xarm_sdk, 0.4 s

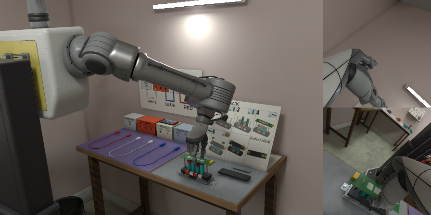R 473 -353 97, 1 -2 -100, -99 11 -1, 21, tips 14 25 134, 16 77 136, 7 47 74, -11 44 65. L 514 351 608, 81 -56 17, -47 -80 -36, 104, tips 9 10 133, 25 -112 135, 7 -113 135, -11 -113 131. Base. Camera -581 -920 662, 79 56 -27, 56 -82 -6
right.set_servo_cartesian([472.8, -352.9, 97.3, -179.6, -0.8, -96.2])
right.set_gripper_position(174)
right.move_thumb(14.3, 24.6, 134.1)
right.move_index(15.8, 76.8, 135.6)
right.move_middle(7.3, 47.3, 74.1)
right.move_ring(-10.6, 44.4, 65.3)
left.set_servo_cartesian([514.3, 350.8, 608.0, -64.7, -66.3, -147.9])
left.set_gripper_position(850)
left.move_thumb(8.8, 9.9, 133.1)
left.move_index(24.9, -112.5, 134.8)
left.move_middle(6.5, -112.5, 135.3)
left.move_ring(-11.4, -113.2, 131.3)
base.move(0.0, 0.0, 0.0)

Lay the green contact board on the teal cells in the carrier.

right.set_servo_cartesian([473.0, -352.8, 85.2, -179.5, -0.8, -96.2])
right.set_gripper_position(50)
right.move_thumb(14.8, 29.7, 133.5)
right.move_index(16.8, 71.1, 134.2)
right.move_middle(7.2, 47.3, 74.9)
right.move_ring(-10.6, 44.4, 65.7)
left.set_servo_cartesian([514.3, 350.9, 608.0, -64.7, -66.2, -147.9])
base.move(0.1, 0.2, 0.0)
